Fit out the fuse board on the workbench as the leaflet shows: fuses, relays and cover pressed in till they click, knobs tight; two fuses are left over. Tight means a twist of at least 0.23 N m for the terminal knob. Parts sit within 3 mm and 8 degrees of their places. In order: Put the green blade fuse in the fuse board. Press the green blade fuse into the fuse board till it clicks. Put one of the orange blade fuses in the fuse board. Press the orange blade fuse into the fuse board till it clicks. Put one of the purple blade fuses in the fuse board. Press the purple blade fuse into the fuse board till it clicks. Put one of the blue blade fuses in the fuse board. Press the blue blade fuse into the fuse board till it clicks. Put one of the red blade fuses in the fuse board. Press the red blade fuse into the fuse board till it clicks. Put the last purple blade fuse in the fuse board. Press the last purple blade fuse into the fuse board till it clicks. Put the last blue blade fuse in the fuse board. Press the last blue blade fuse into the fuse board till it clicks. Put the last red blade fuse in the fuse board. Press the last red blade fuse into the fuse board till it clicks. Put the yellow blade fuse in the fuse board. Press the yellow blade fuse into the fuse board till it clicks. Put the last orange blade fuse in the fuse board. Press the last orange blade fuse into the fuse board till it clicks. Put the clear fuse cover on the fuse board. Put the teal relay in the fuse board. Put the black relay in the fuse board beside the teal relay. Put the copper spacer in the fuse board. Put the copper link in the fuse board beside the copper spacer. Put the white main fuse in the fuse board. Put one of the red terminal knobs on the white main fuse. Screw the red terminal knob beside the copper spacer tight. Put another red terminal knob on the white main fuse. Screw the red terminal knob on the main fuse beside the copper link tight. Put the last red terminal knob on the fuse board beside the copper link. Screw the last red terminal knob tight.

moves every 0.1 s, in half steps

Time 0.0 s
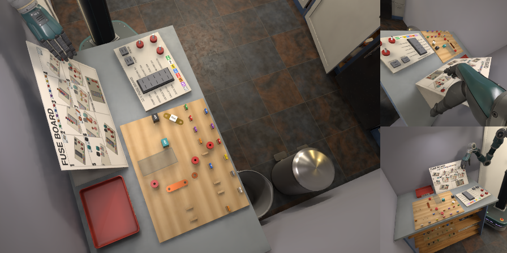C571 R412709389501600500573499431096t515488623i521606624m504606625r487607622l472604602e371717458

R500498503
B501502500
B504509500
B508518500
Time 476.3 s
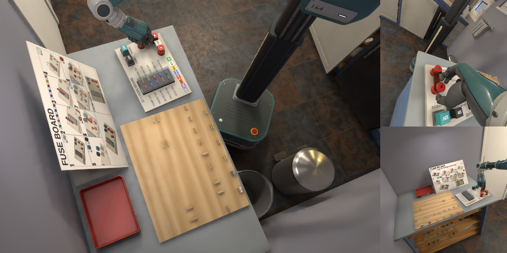C571 R470744420502600500600498493037t514521624i524573625m506573625r490540566l479539560e509671459

R505500503500508500500t501508500i500491500m500492500
R505500503500510500500t501503500i500497500m500497500
R503498502500510500500t500505499i499498499m500498499r500500499l500500499
R503498502500510500500t499500500i500497500m500498500r500500501
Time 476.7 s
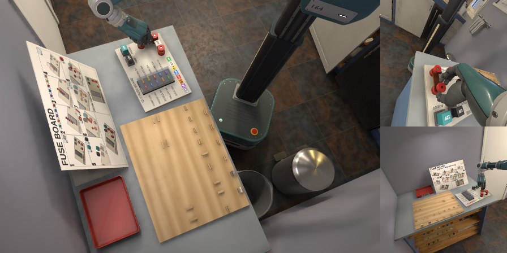C571 R470744421502600499599498486027t515526624i524568625m506568625r490540566l479539560e510671460

R504498500500510500500t500502500i500496500m500495500r500500501
R504498500500510500500t500502500i500496500
R503498499501516503500t500503501i499500500m500496500
R502500501501550503500t500502500i500498500m500499500r500500499
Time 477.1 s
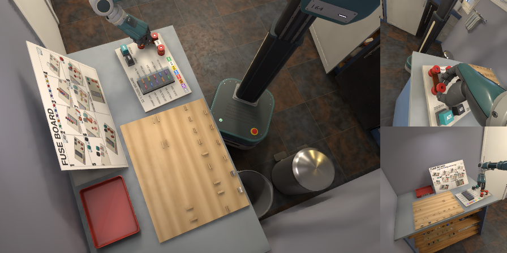C571 R471744421502600499597498477023t515527624i524565626m506565626r490540566l478539559e511672461

R503500502502588501500t501507498i499495499m500496498r500500498l501501499
R505500503500610500500t501512497i499491498m500493497r500500497l501500497e565534559
R503498502500614500500t502512497m500493497r500500497l501500497
R503498502502612501500t502514497i499492498m500492498r500500497l501500497
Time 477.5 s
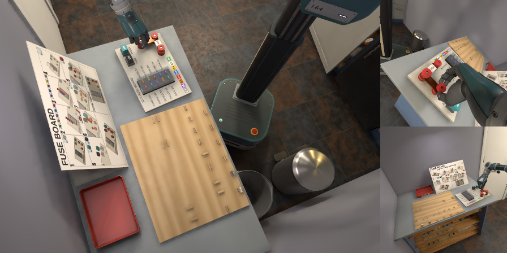C571 R471744421502600498558498419021t514529624i524564626m506564625r490540564l479539557e524679473

R504498500502612501500m500492497r500500497
R504500500502614501500r500500497l500500498
R504502500502614501500r500500497l500500498
R504502500503610504500e593538518
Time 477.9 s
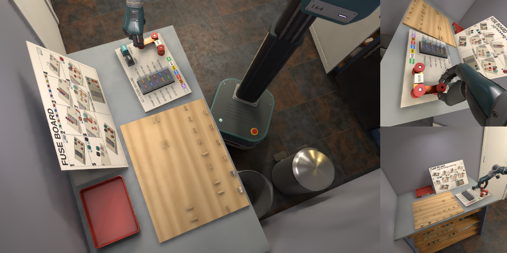C571 R471744422501600498479498402020t514529624i524564626m506565625r490540560l479539554e545685484

R505502498503606504500t504512497r500501497l500501498e588552494
R504504497502604501500
R504504497502604501500e570576448
R504502497502604501500
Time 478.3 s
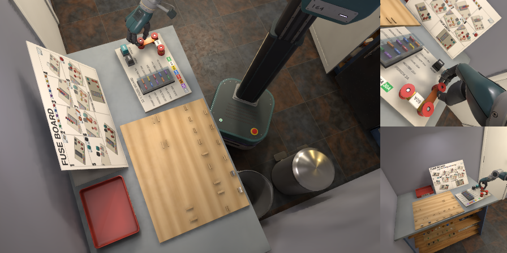C571 R471744422499600498418498443020t515529624i524564626m506564625r490541557l479540552e562697479

R504502497503606499500t502512496i498491497r500501499l500501499
R504502497504610500500e520574394
R504502497504614500500e490550412
R504500497504612500500r499501499l500501500
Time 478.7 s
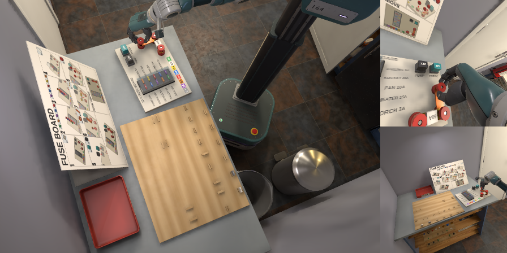C571 R471745422498600499402498518020t516529624i524564625m506564625r490542557l478541551e568713459

R503498499503608499500
R502498497503606499500
R502498497504608497500
R502498497504594497500
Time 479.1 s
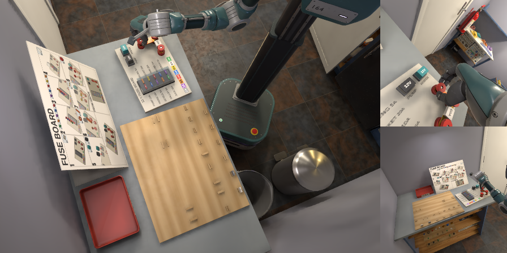C571 R471745422499600500444499583020t516528624i524564625m506563625r490542556l478542551e561720433

R504498497503554499500
hold
hold
R503498499500502500500t501511497i499493498m500495498r500501500
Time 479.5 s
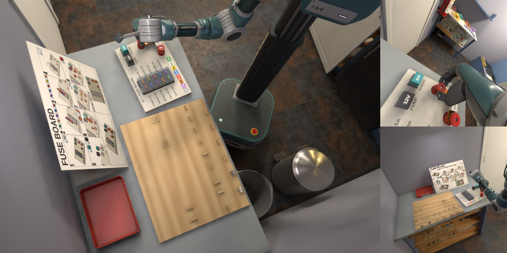C571 R471745422499600502465498594020t516528624i524564625m506563625r490542556l478542551e558720425

R502498497500504500500t500505499i500497499m500498499
R502498497501506498500t499500500i500501500m500501500r500499500
R503498499501498498500t500499500r500499500
R502498501498460499500t500498500i499501500m500501500
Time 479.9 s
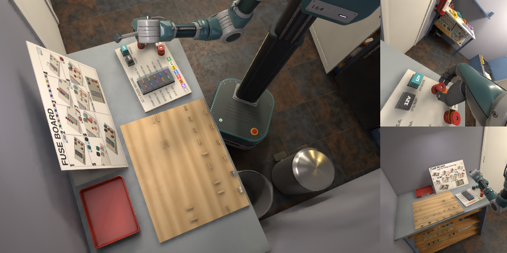C571 R471745422499600502468498595023t515528624i525566626m506566625r490542556l478542551e557720424

R502498501498418499500t500497500i499502500m500501500e539500590
R503498502499396502500t500495500i500504500m500504500
R503500502499392502500t500494500i500508499m500508499r500498503l500500503e540476630
R502500501498392499500i500506500m500507500r500499506l501498505
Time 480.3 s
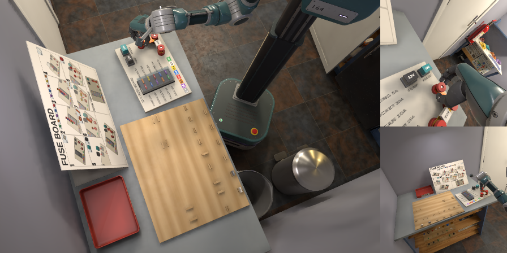C571 R472745422499600501416498554033t515523624i524571625m506570625r490541557l478542552e566718446

R499498502498390499500i500503500m500503500r500499505l501498506
R499498502497390501500
R502498501497392501500r500500502e476408633
R502498501497396501500r500500502l500500502
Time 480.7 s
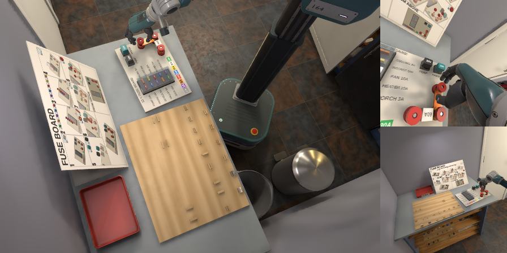C571 R471745422499600501402499478038t515521624i524574625m506573625r490540563l479540558e565704473

R502498501496398500500r500500502
R500498500496402500500r500500502e426392571
R499498502497408498500r500500502l500499501e425416536
R498496499498408499500e432456503
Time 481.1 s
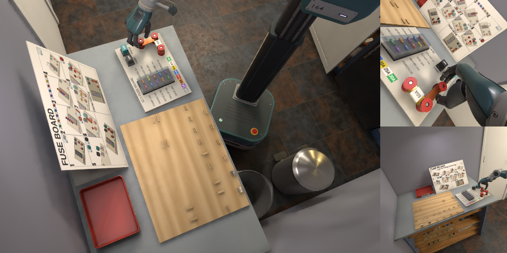C571 R471745422500600499440499420038t515520624i524574625m506573625r490540565l478540559e552683489

R497494496497404501500l501499500e439498473
R498494495496400500500
R498494495497396498500
R497496496498394499500
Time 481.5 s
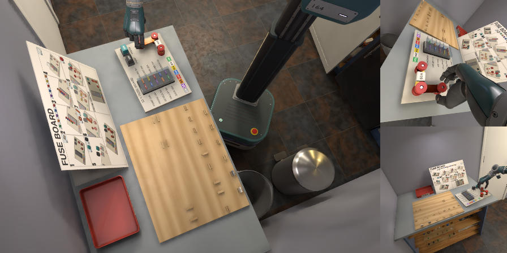C571 R471744422500600498507498400038t515520624i524574625m506573625r490540566l479539560e538681482

R497498496498392499500
R499498497499392497500
R499496497499392497500e407458429
R501496498500392500500
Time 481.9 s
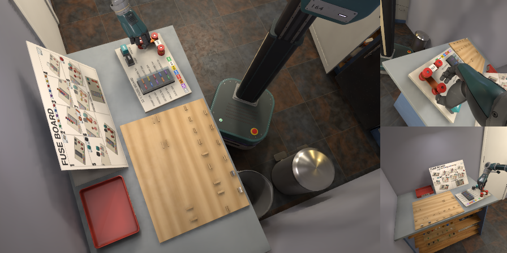C571 R471745421501600498575498434038t515520624i524574625m506573625r490540566l479539559e519675470

R501496498500392500500
R500496500501406498500e445466439
R500494500501446498500
R502496501500482500500
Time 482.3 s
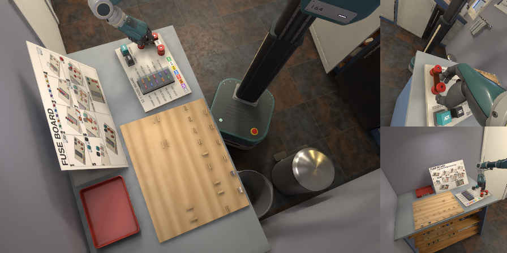C571 R470744420502600499600498491038t515520624i524574625m506573625r490540566l479539559e508668460

hold
hold
hold
R504498500502504501500i500499500m500499500
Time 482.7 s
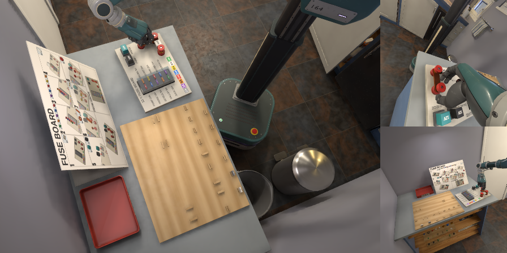C571 R470744421502600499600498492038t515520624i524574625m506573625r490540566l479539559e508668460

R504500500502508501500t500506500i500493500m500493500
R503500502500510500500t500511500i500488500m500489500
R503498502500510500500t500501500i500499500m500499500
R503498502500510500500t500505499i499498499m500498499r500500499l500500499
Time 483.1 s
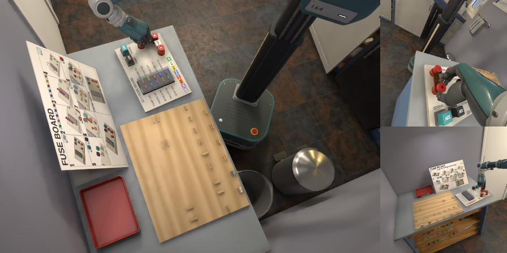C571 R470744421502600500599498486024t515527624i524566626m506567626r490540566l479539559e509669460

R503498499500508500500t501509498i499497499m500496498r500500497l500500497
R503498499500508500500t501514497i499492499m500492498l501500497
R503498499500516500500i499494499r500500497
R504498500500552500500t500507499i499496499m500495499r500500497l501501497
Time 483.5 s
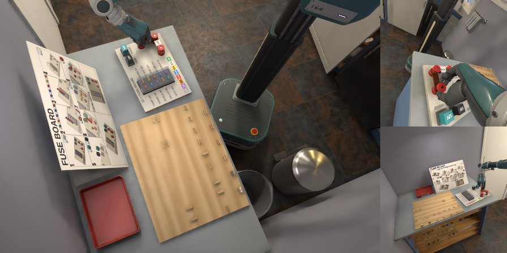C571 R470744421502600499597498478021t515530624i524565625m506566625r490540563l479539557e510669461

R504498500501590503500
R505500503501608503500t501508498i499496499r500500497l500500498e567532565
R505500503502612501500r500501497l500500498
R504500500502614501500
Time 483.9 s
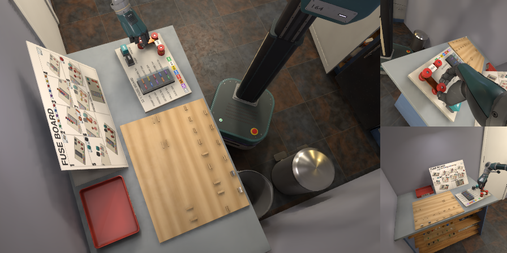C571 R471744421501600499558498419021t515529624i523565625m506566625r490540559l479539554e523675474

R504500500502614501500t502510497i500495499m500494498r500501498l500501498e592526561
R504500500502614501500t502512497r500501498e601538545
R504502497502612501500i499494498m499493497l500501499e603548528
R504502497501608503500r500501499l500501499e606572500
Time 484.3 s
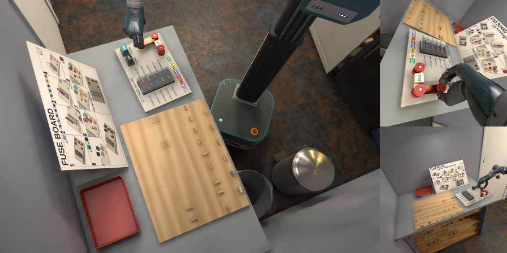C571 R471744422500600498480499402020t515530624i524565625m506566625r490541557l479541552e544683485

R504504497501606503500r499501499e601584476
R502504497502606501500r499501499e588582458
R502502497502604501500
R502502497502604501500e559586414
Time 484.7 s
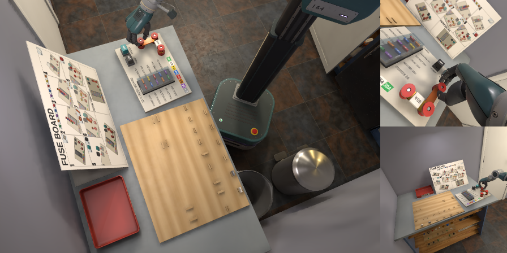C571 R471744422499600498418498443020t515530624i524565625m506565625r490542556l478541551e563700477

R501502498503608499500e543584398
R501502498503610499500e520568394
R501502498504612500500e491546410
R503500499504614500500e473540400
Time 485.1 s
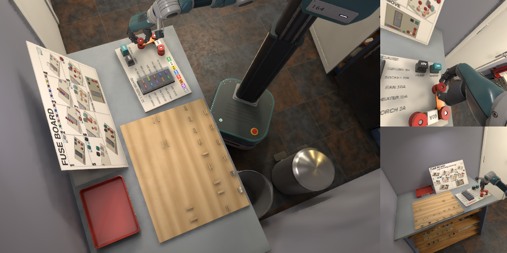C571 R472745422498600499402499518020t516530624i524565625m506565625r490542556l478541551e569714457

R500500500503614499500
R501500498503614499500t500512496m500495498r500501500e454530369
R501498498503614499500
R503498499503588499500
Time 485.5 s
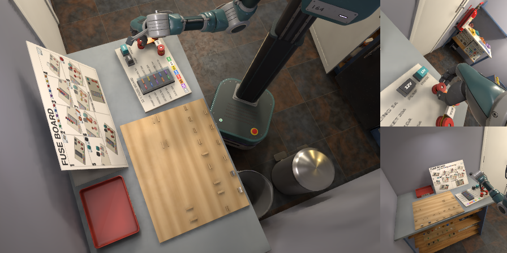C571 R471745422499600500447499585020t515530624i524565625m506565625r490543556l478541551e561720431

R503498499503544499500
hold
hold
R503498502500502500500t501508498i499495499m500495499
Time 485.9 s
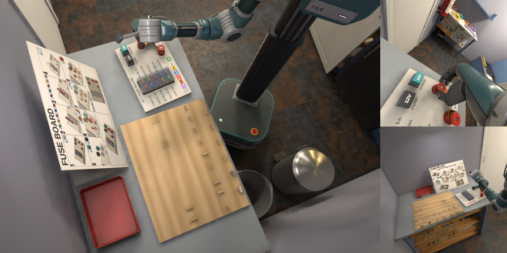C571 R471745422499600501465498594020t515530624i524565625m506566625r490543556l478541551e558720424

R502498501500506500500t500503500i500498500m500498500
R502498501501506498500t500499500i500501500m500501500
R503500502500498500500t500499500
R503500502500460500500t500498500i500502500m500502500
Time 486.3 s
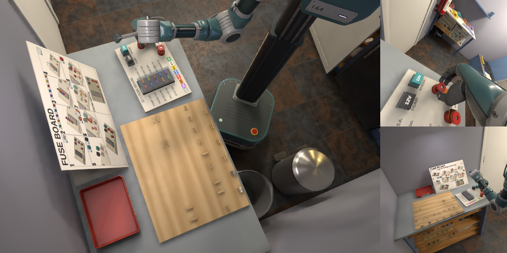C571 R471745422499600502467498595023t515529624i524567625m506567625r490543556l478541551e557720423

R503500504498418499500t500498500i500502500m500502500e540500593
R503500504498396499500t500494500i500505500m500506500r500499501l500499501
R503498504499392502500t500494500i500505500r500500503l501498503e540476630
R502498501499392502500t500495500r500499504l501498505
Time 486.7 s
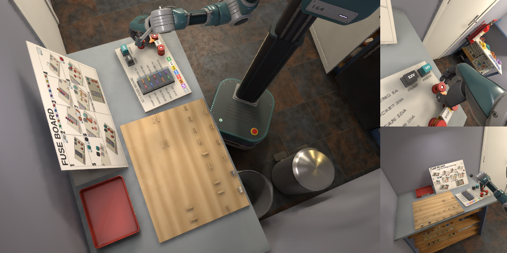C571 R472745422499600501416499554034t515524624i524572625m506572625r490542557l478540552e566718445

R502498501497390501500t500497500m501501500r500497505
R499498502497390501500r500498506
R499498502497392501500r500499505l500500502
R501498503497396501500
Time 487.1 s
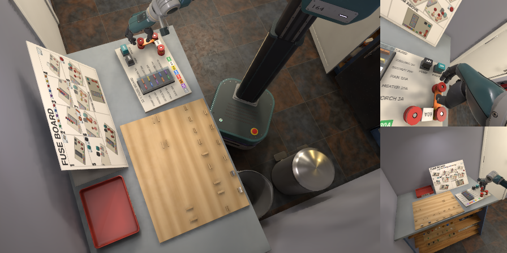C571 R471745422499600501402499478038t515521624i524573625m507573625r490540564l479539557e566704472

R502498501496398500500l500500502
R501498498497402498500
R498498499497406498500l501500502e420410540
R498496499497408501500e431454505
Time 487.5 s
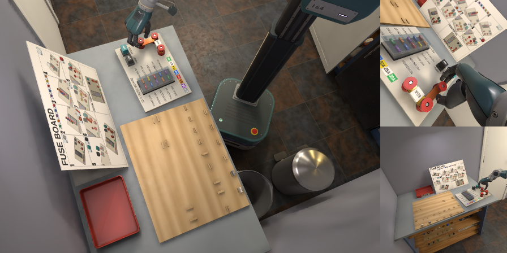C571 R471745422500600500440500420038t515521624i524573625m507573625r490540566l479539559e551683488

R497494496496406500500e441500474
R498492495496402500500
R498494495496396500500
R499496497498392499500
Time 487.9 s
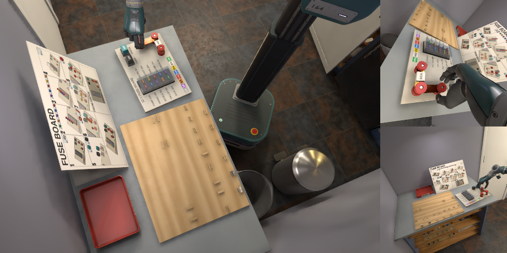C571 R471744422500600498506498400038t515521624i524573625m507573625r490540566l479539559e538681482

R497498496498392499500
R497496496501392498500
R499496497501392498500e404454430
R501496498501392498500
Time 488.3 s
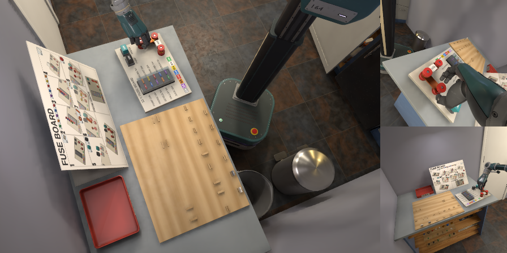C571 R471745421501600498575498434038t515521624i524573625m507573625r490540566l479539559e519675470

R501496498500392500500
R500496500500406500500
R502496501501446498500
R503496502501482498500
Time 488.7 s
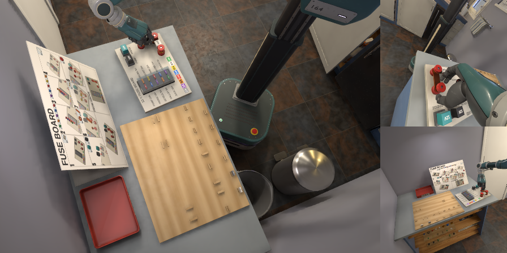C571 R470745420502600499600498491038t515521624i524573625m507573625r490540566l479539559e509669460

R503498502
hold
hold
R504498500500504500500t500503500i500496500m500496500
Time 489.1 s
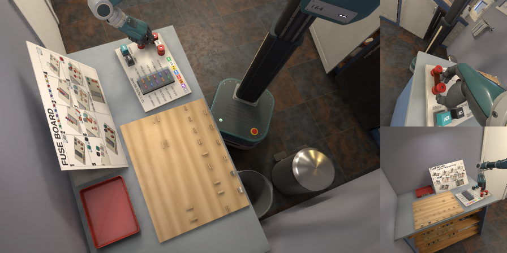C571 R470745421502600500600498492038t515521624i524573625m507573625r490540566l479539559e508669459

R504498500500508500500t500508500i500490500m500491500
R503500502500510500500t500501500i500499500m500499500
R503500502499510502500t501506499i499497499m500498499r500500499l500500499
R504498500499510502500t500502500i500495500m500496500r500500501l500500501
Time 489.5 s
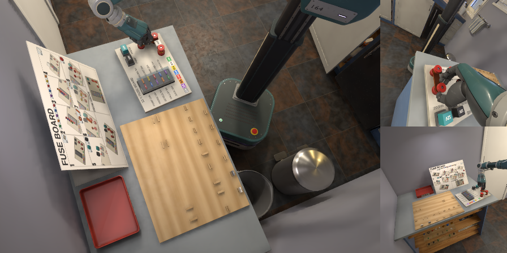C571 R470745421502600499599498486028t515526624i524568625m507569625r490540566l479539559e509670460

R504498500500508500500i500495500m500496500l500500501e498496499
R503498499500508500500t500497500i500496500m500496500r500500501
R502498501502516501500t500503499i499499499m500499499r500500499l500500499
R502498501502552501500t501508499i499497499m500497499r500500497l500500498
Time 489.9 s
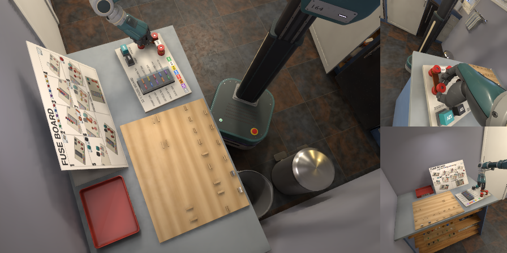C571 R471745421502600499597498478024t515526624i524564625m507566625r490540566l479539560e510669462

R503500502502590501500t501513497i499494498m499494498l501500497
R503500502500608500500t501509498m499495498r500500497
R505498503501612503500r500500497l501501497e579532567
R504500500502614501500t501509498i499493498m500494498r500500497
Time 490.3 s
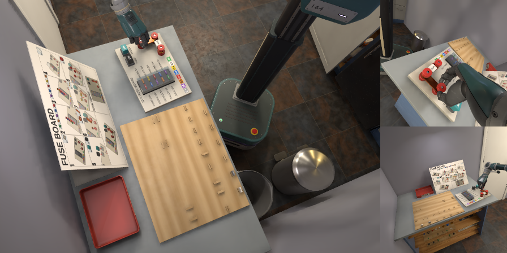C571 R470744421501600499558498419021t515529624i524564625m506565625r490540563l479539556e523676474

R504500500502614501500t502511497r500500497l500500498
R504500500502614501500i499492498m500493498r500500497l500500498e600540547
R504502500501612503500l500501498e602544532
R504502497501608503500r500501497l500501498e605570501
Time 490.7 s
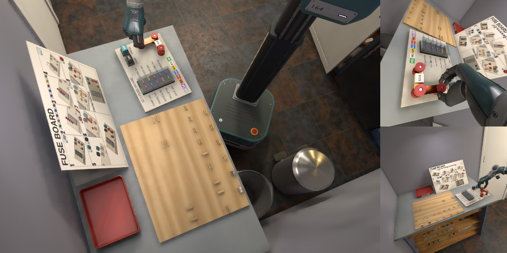C571 R471744422500600498480498402020t515530623i524564625m506565625r490540559l479540553e544683485

R504502497502606501500l500501498e600584473
R502504497502606501500e588582458
R502504497503604502500i498492498r500501499l500501499e573580440
R502502497503604502500
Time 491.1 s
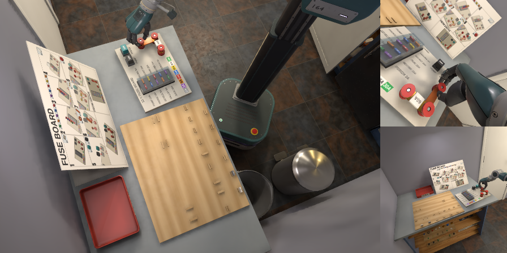C571 R471745422499600498418498443020t515529623i524564625m506565625r490541557l478541552e563700477

R502502497503608499500e543582398
R504502497503610499500m500494498r499501499e520568394
R504502497503612499500e488542420
R503500499503614499500e462528428
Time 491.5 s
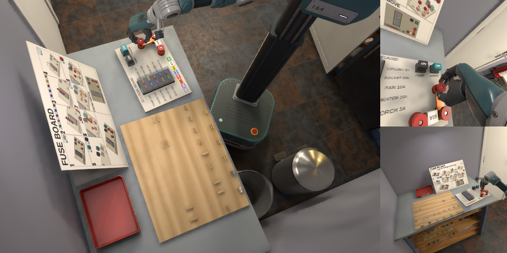C571 R471745422498600499402499518020t515529623i524564625m506565625r490542556l478542551e569714457

R503500499503614499500e451528406
R503500499503614499500
R502500497503614499500
R504498497503588499500e449506403
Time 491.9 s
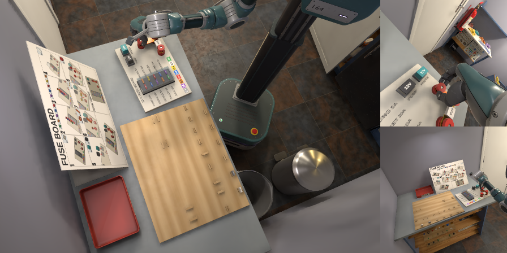C571 R471745422498600500448499585020t516529624i524564625m506564625r490542556l478542551e560719434

R504498497503544499500t499512497m500495498r500501500
hold
hold
R504500500501500498500t501509498i499494498m500495498
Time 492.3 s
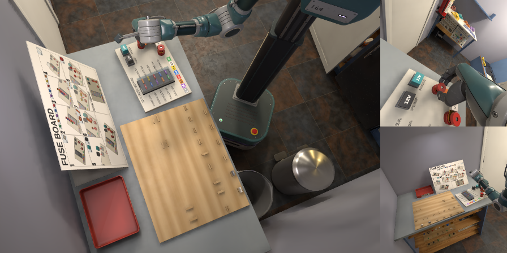C571 R471745422499600502466498594020t515529624i524564626m506565625r490543556l478542551e556719428

R503500499499504497500t500503499i500498499m500498499
R503500499498504499500t500499500i500501500m500501500
R503500499500496500500t500498500m500501500
R503500502500458500500t500498500i499501500m500501500
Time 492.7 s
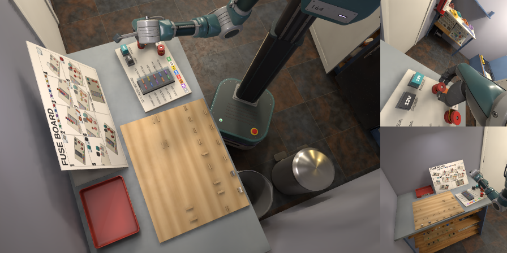C571 R471746422499600502468498595024t515528624i525566626m507567625r490543556l478542551e556719428

R503500504498416499500t500497500i499502500m500502500
R503500504497396501500t500494500i500507500m500505500r500499501l500499501e546484619
R501498503499392502500i500508500m500506500r500500503l500500503
R501498503499390502500t500496501i500505500r500499504l501498505
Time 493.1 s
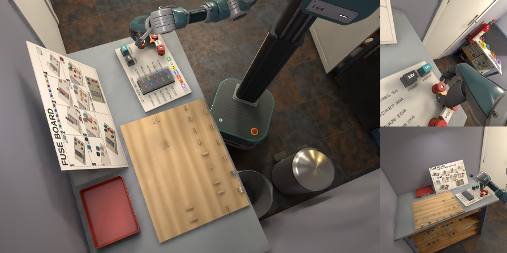C571 R472746422499600501416498554035t515523624i524573626m507572626r490542558l478541552e564717449

R500498500497390501500t500498501i500501500l501499503e513438633
R500498500497390501500i500499500r500497504l500500502
R500498500497392501500t500499500r500498504l501499503
R502498501497396501500
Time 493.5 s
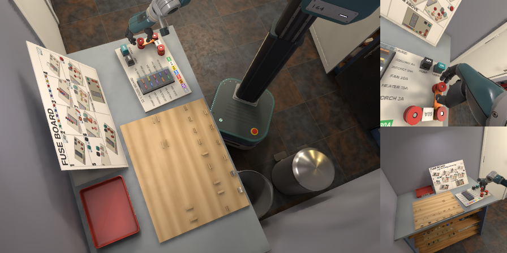C571 R472746422499600501402499479038t515521625i524574626m507574626r490540563l478540557e564701476

R500498500496402500500r500500502l501499503
R500498500497408498500r500500502
R500496500498414499500r500501501l500500501e422404537
R499496497497418501500r500501501e443460503
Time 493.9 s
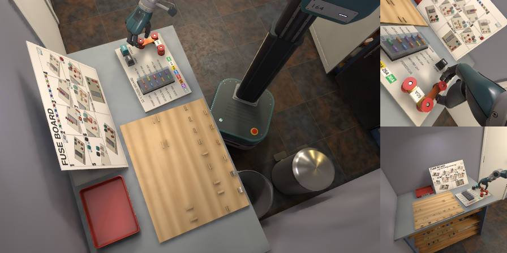C571 R471745423500600500437500423039t515520624i524574626m507574626r490540566l479539559e549678491

R498494495496416500500e460514473
R498492495496410500500e458536456
R498494495496404500500e436520450
R497496496498398499500
